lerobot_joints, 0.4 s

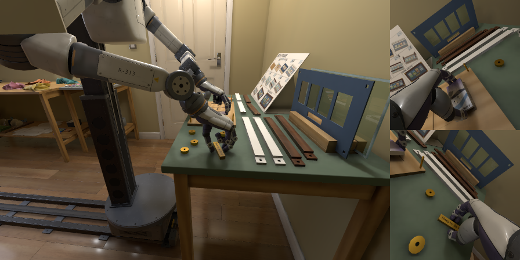R joints -29 53 1 105 39 -33 15, 393 -424 816, 3 1 -100, 100 6 3, 24, tips 15 27 125, 24 66 126, 6 66 125, -10 40 66, -21 39 59. L joints 46 4 -95 90 4 -70 89, 432 -155 839, 5 -15 -99, -97 24 -8, 76, tips 16 -1 124, 24 -92 125, 6 -92 125, -10 -43 56, -22 -42 51. Torso joints 809. Base. Camera 299 -889 1078, 5 92 -40, 100 -6 -3
{"right_j1.pos": -29.2, "right_j2.pos": 52.6, "right_j3.pos": 1.2, "right_j4.pos": 105.4, "right_j5.pos": 38.6, "right_j6.pos": -33.3, "right_j7.pos": 14.5, "right_grip.pos": 25, "right_thumb_x.pos": 14.9, "right_thumb_y.pos": 27.3, "right_thumb_z.pos": 124.6, "right_index_x.pos": 23.7, "right_index_y.pos": 65.9, "right_index_z.pos": 125.7, "right_middle_x.pos": 6.0, "right_middle_y.pos": 65.9, "right_middle_z.pos": 125.4, "right_ring_x.pos": -10.1, "right_ring_y.pos": 39.6, "right_ring_z.pos": 66.1, "right_little_x.pos": -21.2, "right_little_y.pos": 38.7, "right_little_z.pos": 59.3, "left_j1.pos": 45.8, "left_j2.pos": 3.9, "left_j3.pos": -94.9, "left_j4.pos": 89.7, "left_j5.pos": 4.2, "left_j6.pos": -70.4, "left_j7.pos": 88.7, "left_grip.pos": 79, "left_thumb_x.pos": 15.5, "left_thumb_y.pos": -1.2, "left_thumb_z.pos": 124.4, "left_index_x.pos": 23.8, "left_index_y.pos": -92.4, "left_index_z.pos": 125.4, "left_middle_x.pos": 5.8, "left_middle_y.pos": -92.3, "left_middle_z.pos": 125.2, "left_ring_x.pos": -10.2, "left_ring_y.pos": -43.2, "left_ring_z.pos": 55.9, "left_little_x.pos": -22.0, "left_little_y.pos": -42.0, "left_little_z.pos": 50.7, "t1.pos": 809.5, "forward.pos": 0.0, "left.pos": 0.0, "turn_left.pos": 0.0}

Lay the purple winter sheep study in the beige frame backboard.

{"right_j1.pos": -29.2, "right_j2.pos": 52.6, "right_j3.pos": 1.1, "right_j4.pos": 105.2, "right_j5.pos": 38.6, "right_j6.pos": -33.1, "right_j7.pos": 14.4, "right_grip.pos": 27, "right_thumb_x.pos": 14.6, "right_thumb_y.pos": 25.6, "right_thumb_z.pos": 124.4, "right_index_x.pos": 23.6, "right_index_y.pos": 65.1, "right_index_z.pos": 125.2, "right_middle_x.pos": 6.0, "right_middle_y.pos": 65.3, "right_middle_z.pos": 125.0, "right_ring_x.pos": -10.2, "right_ring_y.pos": 40.0, "right_ring_z.pos": 65.6, "right_little_x.pos": -20.7, "right_little_y.pos": 38.7, "right_little_z.pos": 59.4, "left_j1.pos": 45.2, "left_j2.pos": 4.2, "left_j3.pos": -95.4, "left_j4.pos": 88.8, "left_j5.pos": 3.6, "left_j6.pos": -69.0, "left_j7.pos": 89.4, "left_grip.pos": 64, "left_thumb_x.pos": 16.6, "left_thumb_y.pos": -26.7, "left_thumb_z.pos": 123.4, "left_index_x.pos": 22.9, "left_index_y.pos": -79.9, "left_index_z.pos": 126.5, "left_middle_x.pos": 5.8, "left_middle_y.pos": -78.8, "left_middle_z.pos": 124.2, "left_ring_x.pos": -10.7, "left_ring_y.pos": -42.7, "left_ring_z.pos": 55.6, "left_little_x.pos": -21.3, "left_little_y.pos": -41.2, "left_little_z.pos": 51.3, "t1.pos": 809.1, "forward.pos": 0.0, "left.pos": 0.0, "turn_left.pos": 0.0}
